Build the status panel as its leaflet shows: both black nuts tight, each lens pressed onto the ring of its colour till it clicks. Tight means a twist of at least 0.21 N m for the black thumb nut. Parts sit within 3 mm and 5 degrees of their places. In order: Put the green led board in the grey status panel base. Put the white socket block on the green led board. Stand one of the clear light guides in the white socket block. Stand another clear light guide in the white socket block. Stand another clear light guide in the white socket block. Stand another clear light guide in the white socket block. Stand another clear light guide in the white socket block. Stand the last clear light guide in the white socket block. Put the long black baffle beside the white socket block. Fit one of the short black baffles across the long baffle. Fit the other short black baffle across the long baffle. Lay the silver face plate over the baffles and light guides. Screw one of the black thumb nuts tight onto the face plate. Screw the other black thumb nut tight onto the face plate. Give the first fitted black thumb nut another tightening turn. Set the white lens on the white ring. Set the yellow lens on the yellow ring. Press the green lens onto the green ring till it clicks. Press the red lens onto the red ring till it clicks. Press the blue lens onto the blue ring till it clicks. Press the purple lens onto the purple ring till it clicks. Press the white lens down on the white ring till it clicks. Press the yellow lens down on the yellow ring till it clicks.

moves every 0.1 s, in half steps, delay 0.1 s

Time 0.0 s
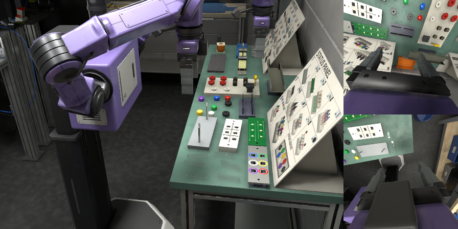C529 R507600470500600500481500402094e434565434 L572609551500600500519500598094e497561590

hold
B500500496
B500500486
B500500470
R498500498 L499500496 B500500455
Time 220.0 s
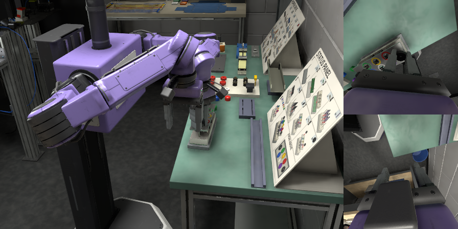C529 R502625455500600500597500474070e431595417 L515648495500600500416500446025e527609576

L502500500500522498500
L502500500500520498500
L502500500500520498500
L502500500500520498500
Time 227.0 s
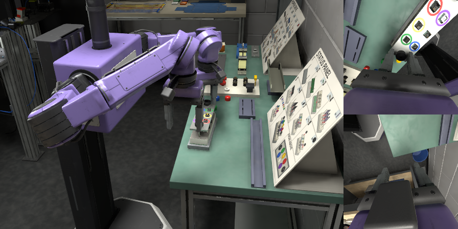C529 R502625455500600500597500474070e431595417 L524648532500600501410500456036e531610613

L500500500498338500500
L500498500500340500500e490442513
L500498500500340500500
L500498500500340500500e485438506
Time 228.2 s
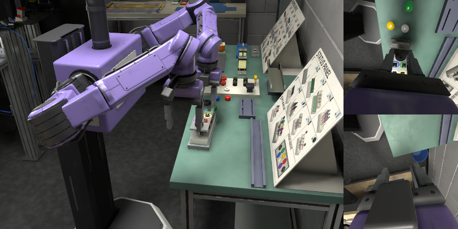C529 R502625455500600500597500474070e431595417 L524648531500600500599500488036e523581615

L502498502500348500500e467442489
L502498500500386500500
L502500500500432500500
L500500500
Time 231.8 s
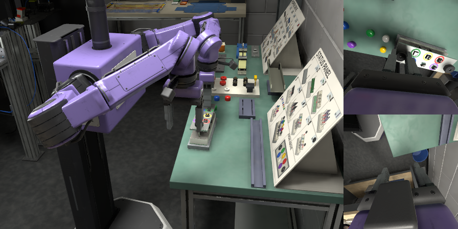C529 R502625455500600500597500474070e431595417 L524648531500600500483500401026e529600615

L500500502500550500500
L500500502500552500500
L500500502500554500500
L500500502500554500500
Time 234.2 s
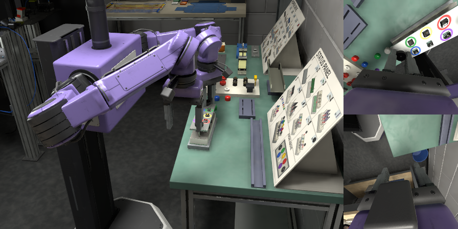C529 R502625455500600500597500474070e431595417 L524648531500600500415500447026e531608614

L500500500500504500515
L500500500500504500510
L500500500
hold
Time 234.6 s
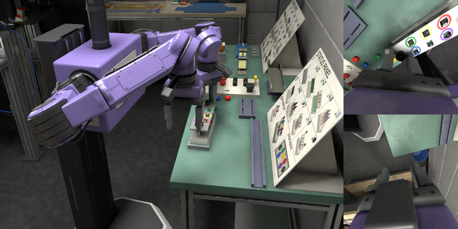C529 R502625455500600500597500474070e431595417 L524648531500600500415500448036e531608614

hold
hold
R506500515 L500490500
R511500534500498500503 L500480502
R522500566 L501456506e497478504
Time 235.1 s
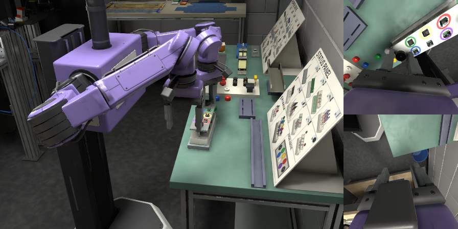C529 R502625456500600500597500474070e432594417 L524647531500600500414500448036e531608614

R531500596500496500491 L502438514
R539498622 L508428540
R543498637500498500493e596460548 L511428569
R545498645500498500500e602462557 L516440602
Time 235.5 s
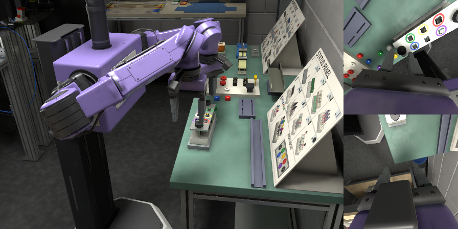C529 R507625470500600500597500476056e443588422 L525638534500600500414500448036e529602618

R545500649502498498493e604466568 L519452629
R547500649502496498500e603470576 L521460643
R547500649502496498493e600470585 L524464652
R547500649e596472595 L524466654
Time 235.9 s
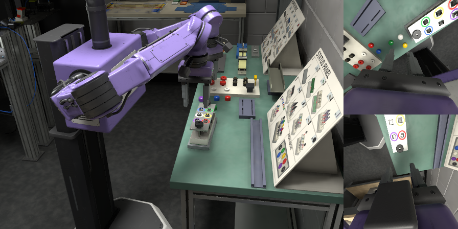C529 R514625492500600500597500477042e459583434 L528631553500600499414500448036e522600636

R545500649502498500495e590476604 L524466654
R545500649e585480611 L522468653
R545500649502498498500e578486618 L522468653
R547502647500496498500e571492623 L522468650
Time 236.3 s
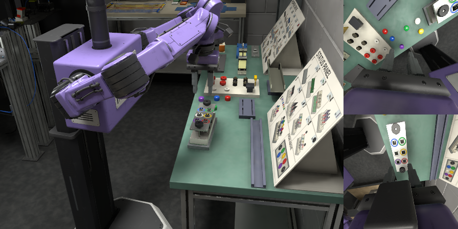C529 R520625515499600500598501478037e472579450 L531625576500600499414500448036e509602654

R546506643e563498626 L522470641
R542522630e556512617 L517476616
R535546611502498498503 L514482587
R525580581 L508490552
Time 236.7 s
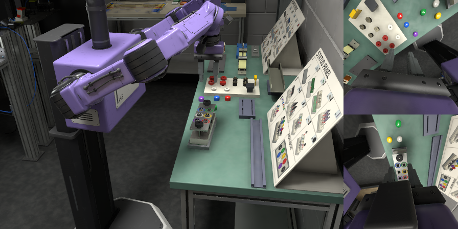C529 R527626537499600499598500480038e482580469 L534621597500600499414500448036e498605664

R516610549502498498496
R510628524e531564507
R504632511e527568494
R501614504e522562491
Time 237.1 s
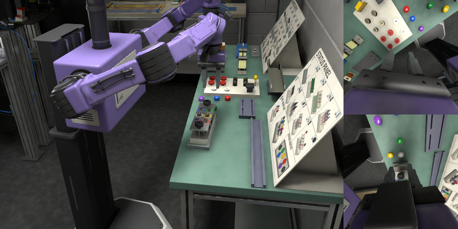C529 R529642545500600500598500481036e487588473 L535620602500600500414500448036e496605665

R500586502 L500500500
R500552500
hold
hold
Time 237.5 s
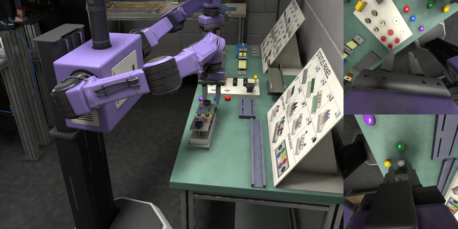C529 R530655545500600500598500481036e488594472 L535620602500600500414500448036e496606665

hold
hold
hold
R500514498
R500530498
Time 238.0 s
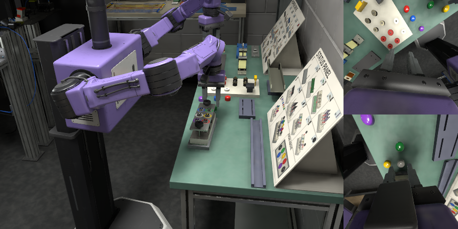C529 R530656545500600500598500481036e488594472 L535620602500600500414500448036e496606665

R500548498
R500556498e509534497
R500552498e507532495
R500540498
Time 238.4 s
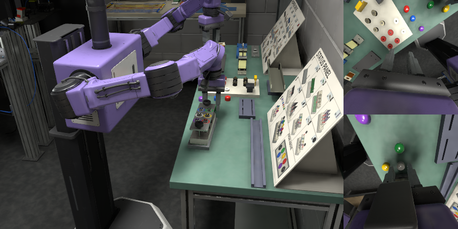C529 R530663545500600500598500481036e489598472 L535620602500600500414500448036e496606665

hold
hold
hold
hold
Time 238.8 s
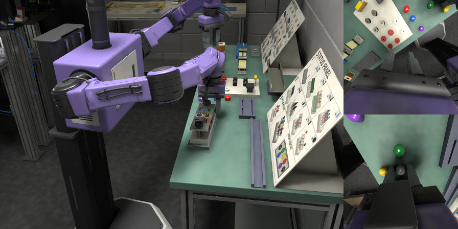C529 R530667545500600500598500481036e490600472 L535620602500600500414500448036e496605665

hold
R500500500500500500476
hold
hold
hold
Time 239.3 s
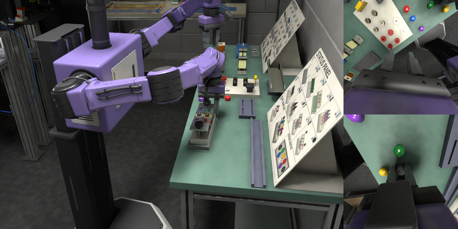C529 R530667545500600500598500481023e490600472 L535620602500600500414500448036e496605665

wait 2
R498494500
R498484500
R498462500500498500500
R500438500500494500500
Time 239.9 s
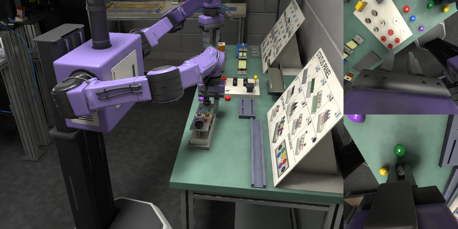C529 R530665545500600500598500481023e490599472 L535620602500600500414500448036e496605665

R500408498500490500500e488458500
R499388496500482500500e484452497
R492386487500468500500e484458489
R486398473500454500500e483468477
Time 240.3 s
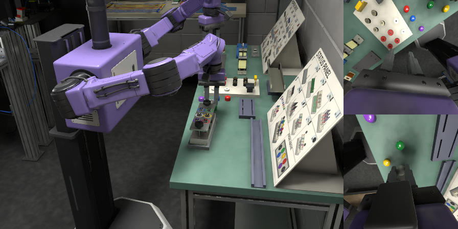C529 R530650544501600501599499489023e487592471 L535620602500600500414500448036e496606665

R478430458500436502500e484488459
R475456443500424502500e485508443
R471480432498416502500e485526431
R467492428498412500500
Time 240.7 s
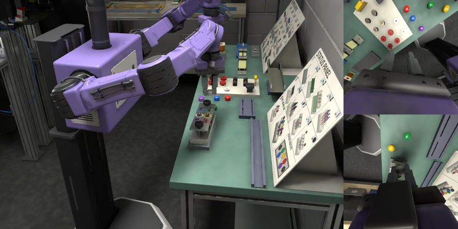C529 R526641537500600501597500525023e485592463 L535620602500600500414500448036e496606665

R466500425498410500500
R466502425498410500500
R466502425500410500500e475548429
R466502425500410502500e472550433
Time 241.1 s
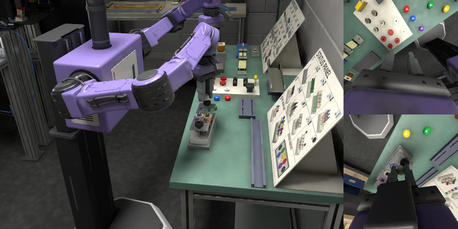C529 R521640526501600500574499567023e482597452 L535620602500600500414500448036e496606665

R469502432500412502500e475548443
R473502441498418502500e477542454
R480502458498432500500
R488502474498448500500
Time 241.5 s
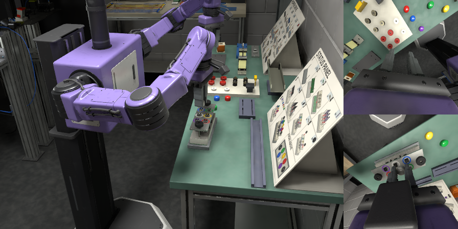C529 R517640516500600501538499592023e478604444 L535620602500600500414500448036e496606665

R494502487
R497500495500484500500
hold
hold
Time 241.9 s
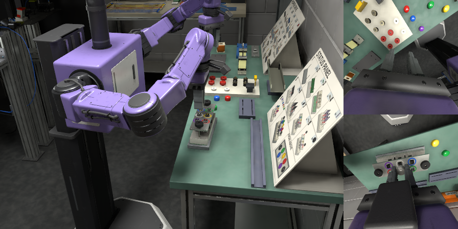C529 R516641514500600500525500597023e478606442 L535620602500600500414500448036e496606665

hold
hold
R500512498
R498524498
R498532498
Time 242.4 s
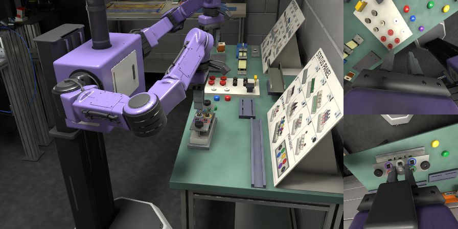C529 R516642514500600500525499597023e478607442 L535620602500600500414500448036e496606665

R498532498500502500500
R498522498
hold
hold
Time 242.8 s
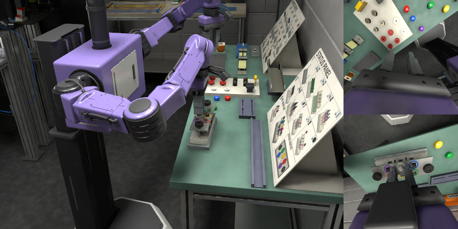C529 R516646514500600500526499597023e477610441 L535620602500600500414500448036e496606665

hold
R500500500
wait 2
R500502500
R500504500
R500506500
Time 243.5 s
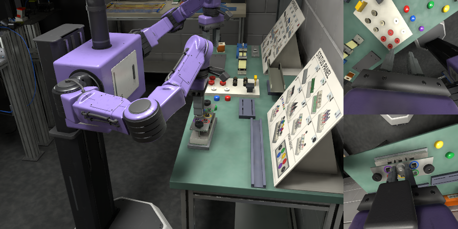C529 R516646514500600500526500597023e477610441 L535620602500600500414500448036e496606665

R500508500
R500508500
R500508500
hold
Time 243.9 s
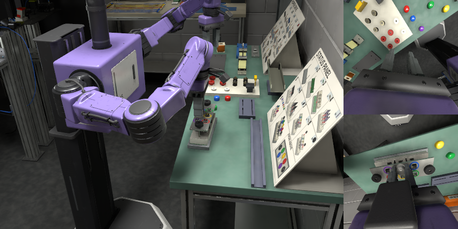C529 R516647514500600500526499597023e477611441 L535620602500600500414500448036e496606665

hold
hold
hold
R500500500500500500514
R500500500500500500505
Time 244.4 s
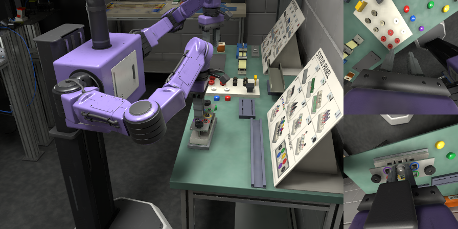C529 R516648514500600500526500597028e477611441 L535620602500600500414500448036e496606665

hold
hold
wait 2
R500492500 L496508487
R500480498e502492502 L491520470
